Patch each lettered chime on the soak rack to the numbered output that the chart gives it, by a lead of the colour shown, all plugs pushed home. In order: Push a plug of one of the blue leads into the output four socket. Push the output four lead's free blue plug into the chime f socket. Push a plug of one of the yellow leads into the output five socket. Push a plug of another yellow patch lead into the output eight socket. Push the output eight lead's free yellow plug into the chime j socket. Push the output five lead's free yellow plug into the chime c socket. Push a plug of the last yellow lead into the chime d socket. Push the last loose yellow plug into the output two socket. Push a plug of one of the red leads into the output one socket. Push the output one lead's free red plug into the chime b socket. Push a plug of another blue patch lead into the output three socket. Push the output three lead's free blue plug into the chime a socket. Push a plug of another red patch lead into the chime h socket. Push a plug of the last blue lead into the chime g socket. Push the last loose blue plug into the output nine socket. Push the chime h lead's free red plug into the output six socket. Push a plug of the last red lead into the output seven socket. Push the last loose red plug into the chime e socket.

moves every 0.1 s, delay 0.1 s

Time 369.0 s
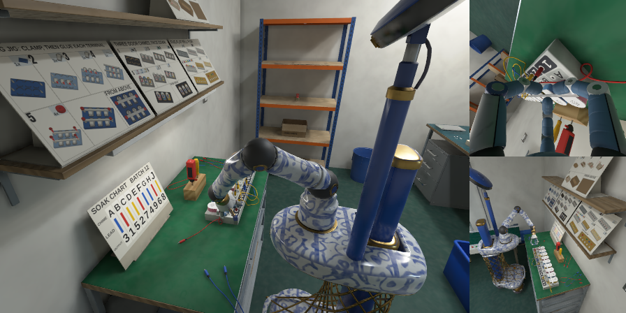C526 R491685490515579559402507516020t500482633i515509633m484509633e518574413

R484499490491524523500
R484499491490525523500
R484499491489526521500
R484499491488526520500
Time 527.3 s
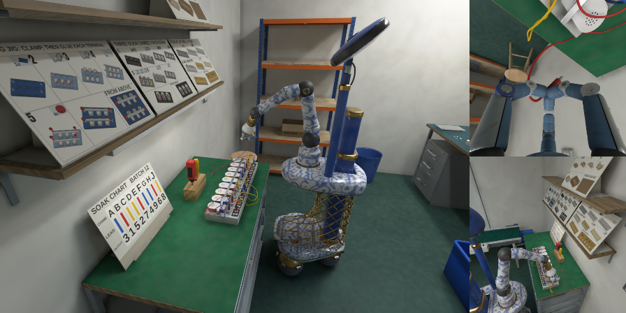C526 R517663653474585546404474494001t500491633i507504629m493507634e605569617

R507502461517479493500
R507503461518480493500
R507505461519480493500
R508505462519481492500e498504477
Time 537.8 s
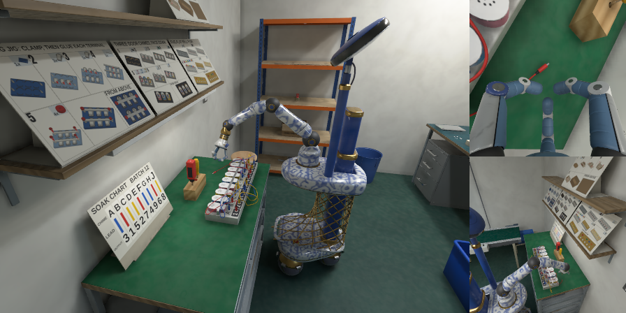C526 R468691626468585459406474520020t500482633i516509633m484509632e558599636

R497528484
R497529484
R498526489500500500500
R499521494
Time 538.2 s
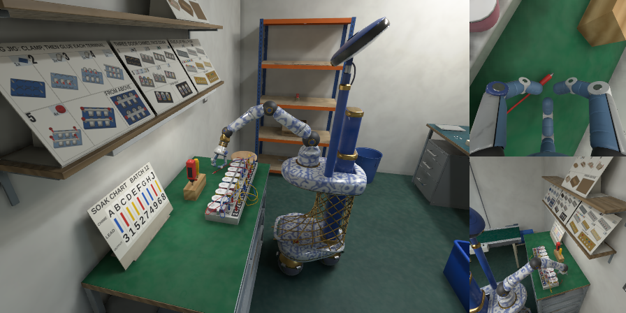C526 R466702620468586459405474520020t500482633i516509633m484509632e554604635

R500515498
R500512500
R500510500
R500509500
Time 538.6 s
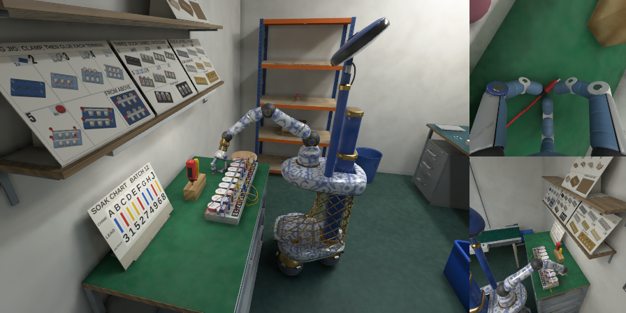C526 R466708619468586459405474520020t500482633i516509633m484509632e552607636

hold
R500505500
Rm500499501
hold
R500505500500499500500t500498501m500498501
hold
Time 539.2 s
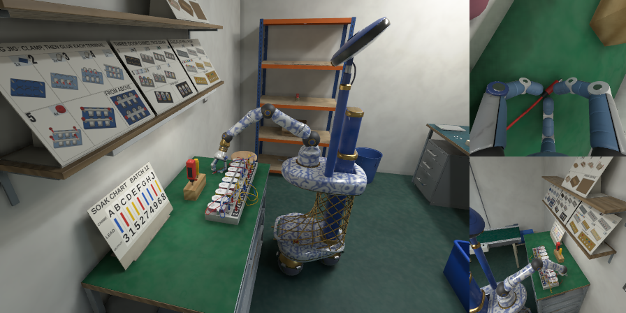C526 R466708619468586459405474520019t500483632i516509633m485510632e552607635

hold
Rt500501501i498499500m501498501
Rt500504501i496498500m503497501
hold
Rt500504500i496497500m504496500
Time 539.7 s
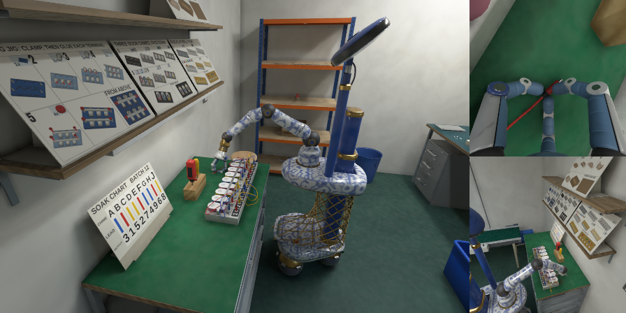C526 R467708619469586459405475519014t500485632i513508633m487509633e552607635

Rt500504500i496497500m504496500
Rt500504500i500499500m504496500
Rt500504500i500501500m500499500
Rt500504500
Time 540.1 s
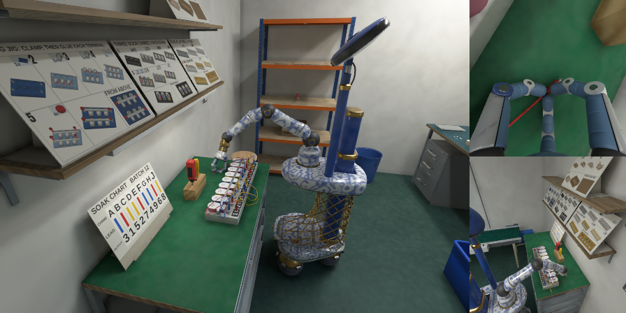C526 R466709620468586459405474519008t500490632i513506632m491506633e552608636

Rt500499500i499501500m501499499
Rt500501498i495498498m504496497
Rt500502498m505495497
R500501499m505496497
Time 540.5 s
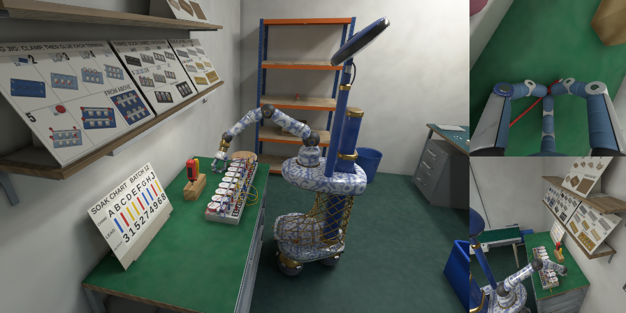C526 R466709619468586459405474519007t500490632i512506631m491506632e552608636

R500497499
R500492499
R500486500t500503498i499499500
R500481501t500504497m505496496
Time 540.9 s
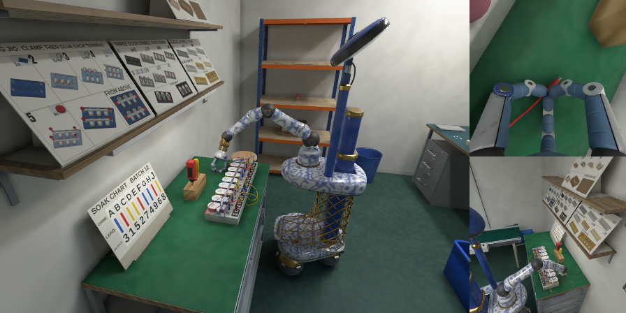C526 R466706619468586459405474519005t500490632i509505630m491506633e553606635

R500478500t500505497i498498500m506495495
R500476500
R500477500i496498498
R500486500
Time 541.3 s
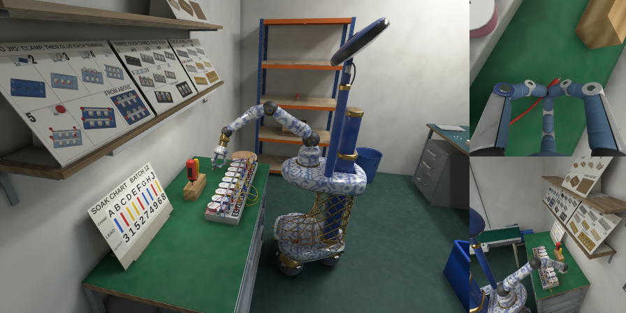C526 R466696619468586459405474519004t500490632i509505631m491506633e555601634

R500495500
R500499500
hold
hold
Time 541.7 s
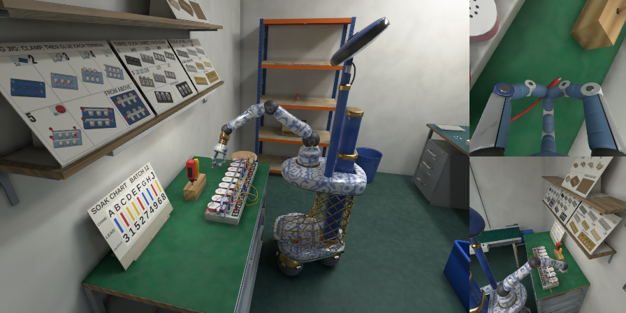C526 R466695619469586459405474519002t500491632i506504629m492506633e556601634

hold
R501490501
R503478502501500500500
R506464505503499501500
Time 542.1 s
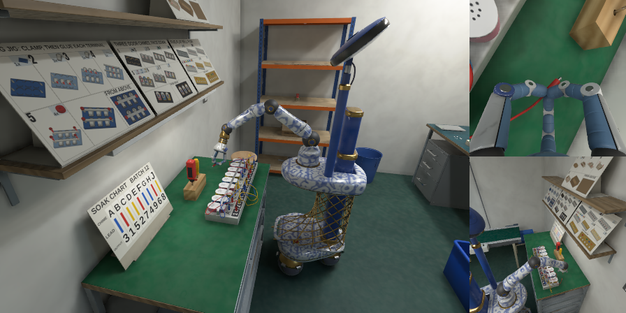C526 R467691620468586460405474519002t500491632i506504629m492506633e557599634

R509455507505497502500
R513451509508495503500t500505497i498499499m507494495e525473489
R516450511511494504500t500506496m508494494e528472486
R518453512514493504500t500507496i497498498m509493493
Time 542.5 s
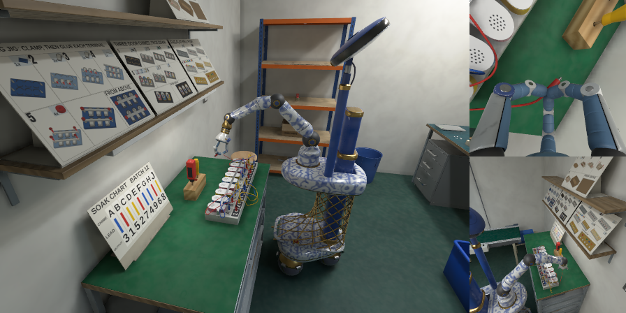C526 R472669624466589469406467509002t500491632i506504629m492506633e568588630

R520455514515492504500i496498498m510493493
R523458517516491504500
R526461520516491504500t500507495
R529464521517491503500m510492492
